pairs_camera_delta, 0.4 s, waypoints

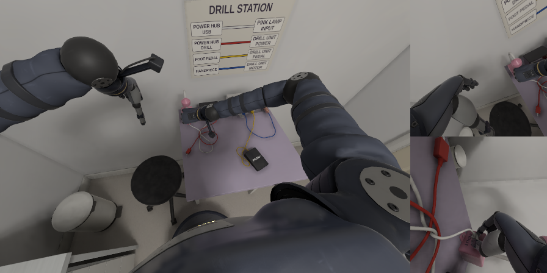R -94 -100 768, -16 -16 97, -97 20 -12, 0, tips 19 37 124, 17 58 125, 7 45 63, -10 43 56, -22 42 51. L -210 -91 444, 0 58 81, 36 76 -54, 96, tips 15 12 123, 21 -106 124, 4 -106 125, -13 -107 122, -28 -104 102. Camera 615, 0 -58 -81

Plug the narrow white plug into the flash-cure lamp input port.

R: position x=+1 y=+1 z=+1 rotation rx=-0.4 ry=-0.5 rz=+4.9 thumb thumb_x=+1 thumb_y=+36 thumb_z=-20 index index_x=+7 index_y=-36 index_z=-22 middle middle_x=+0 middle_y=+0 middle_z=+1 ring ring_x=+0 ring_y=+0 ring_z=+0 little little_x=+0 little_y=+0 little_z=+0 | L: position x=+0 y=-1 z=+2 rotation rx=-0.2 ry=+0.1 rz=+0.1
